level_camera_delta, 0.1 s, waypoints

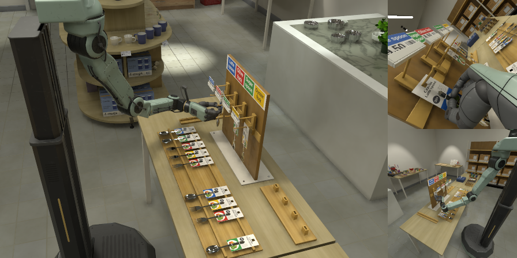R 163 1001 1707, 97 2 25, 25 7 -97, 0, tips 22 43 129, 25 67 130, 8 54 76, -14 51 67. Base. Camera 1201, 1 55 83, 100 -2 0

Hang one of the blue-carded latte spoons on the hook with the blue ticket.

R499500501501500499500t499500500i500501500m500499501r500499501 B501500500
